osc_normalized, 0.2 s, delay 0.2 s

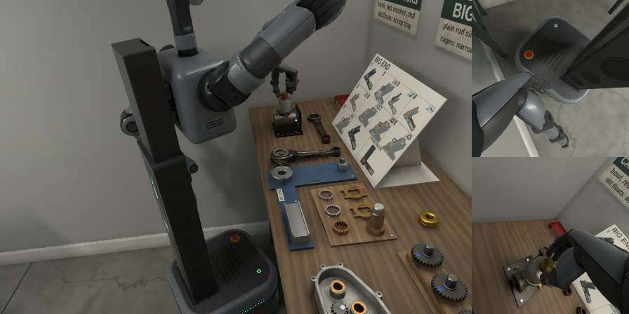R 390 -13 1023, -1 0 -100, 99 11 -1, 37, tips 17 20 123, 26 73 124, 6 73 124, -13 41 64. L -62 238 469, -75 -5 -66, -62 42 67, 96, tips 17 13 122, 29 -106 123, 6 -107 125, -18 -107 121. Base. Camera -265 -980 1501, 34 77 -54, 88 -46 -12

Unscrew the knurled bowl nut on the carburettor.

[0.004, 0.002, 0.001, 0.000, -0.011, -0.654, 0.23, 0.000, 0.000, 0.000, 0.000, 0.000, 0.000, 0.000, 0.000, 0.000, 0.001, -0.001, 0.006, 0.000, 0.000, 0.000, 0.000, 0.000, 0.000, -1.00, 0.000, 0.000, 0.000, 0.000, 0.000, 0.000, 0.000, 0.000, 0.000, 0.000, 0.000, 0.000, 0.000, 0.000, 0.000]
